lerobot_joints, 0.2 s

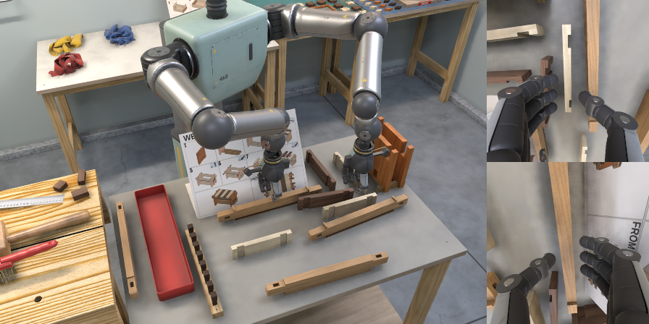R joints 92 18 -116 120 -65 -9 32, 365 -59 931, -3 2 -100, -92 39 3, 34, tips 0 -27 145, 23 25 146, 0 25 146, -23 25 146. L joints 102 18 -121 85 -66 16 -52, 567 124 989, -5 3 -100, 88 -48 -6, 29, tips 0 24 145, 23 -22 147, 0 -22 147, -23 -22 147. Torso joints 843. Base. Camera 1126 -832 1995, -58 49 -65, 67 74 -3
{"right_j1.pos": 92.2, "right_j2.pos": 18.2, "right_j3.pos": -116.2, "right_j4.pos": 119.7, "right_j5.pos": -65.4, "right_j6.pos": -9.4, "right_j7.pos": 31.9, "right_grip.pos": 27, "right_thumb_x.pos": 0.0, "right_thumb_y.pos": -26.5, "right_thumb_z.pos": 144.5, "right_index_x.pos": 23.0, "right_index_y.pos": 24.7, "right_index_z.pos": 146.5, "right_middle_x.pos": 0.0, "right_middle_y.pos": 24.7, "right_middle_z.pos": 146.4, "right_ring_x.pos": -23.0, "right_ring_y.pos": 24.7, "right_ring_z.pos": 146.4, "left_j1.pos": 102.0, "left_j2.pos": 17.6, "left_j3.pos": -121.2, "left_j4.pos": 84.8, "left_j5.pos": -66.0, "left_j6.pos": 15.6, "left_j7.pos": -52.1, "left_grip.pos": 23, "left_thumb_x.pos": 0.0, "left_thumb_y.pos": 24.4, "left_thumb_z.pos": 144.7, "left_index_x.pos": 23.0, "left_index_y.pos": -22.0, "left_index_z.pos": 146.5, "left_middle_x.pos": 0.0, "left_middle_y.pos": -22.0, "left_middle_z.pos": 146.5, "left_ring_x.pos": -23.0, "left_ring_y.pos": -22.0, "left_ring_z.pos": 146.5, "t1.pos": 843.4, "forward.pos": 0.0, "left.pos": 0.0, "turn_left.pos": 0.0}

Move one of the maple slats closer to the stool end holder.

{"right_j1.pos": 92.2, "right_j2.pos": 18.2, "right_j3.pos": -116.2, "right_j4.pos": 119.7, "right_j5.pos": -65.5, "right_j6.pos": -9.3, "right_j7.pos": 31.9, "right_grip.pos": 27, "right_thumb_x.pos": 0.0, "right_thumb_y.pos": -26.6, "right_thumb_z.pos": 144.4, "right_index_x.pos": 23.0, "right_index_y.pos": 24.8, "right_index_z.pos": 146.4, "right_middle_x.pos": 0.0, "right_middle_y.pos": 24.8, "right_middle_z.pos": 146.4, "right_ring_x.pos": -23.0, "right_ring_y.pos": 24.8, "right_ring_z.pos": 146.4, "left_j1.pos": 100.4, "left_j2.pos": 17.6, "left_j3.pos": -121.0, "left_j4.pos": 84.0, "left_j5.pos": -65.6, "left_j6.pos": 14.7, "left_j7.pos": -49.6, "left_grip.pos": 23, "left_thumb_x.pos": 0.0, "left_thumb_y.pos": 24.5, "left_thumb_z.pos": 144.9, "left_index_x.pos": 23.0, "left_index_y.pos": -22.6, "left_index_z.pos": 146.7, "left_middle_x.pos": 0.0, "left_middle_y.pos": -22.6, "left_middle_z.pos": 146.7, "left_ring_x.pos": -23.0, "left_ring_y.pos": -22.6, "left_ring_z.pos": 146.7, "t1.pos": 843.4, "forward.pos": 0.1, "left.pos": 0.1, "turn_left.pos": 0.0}
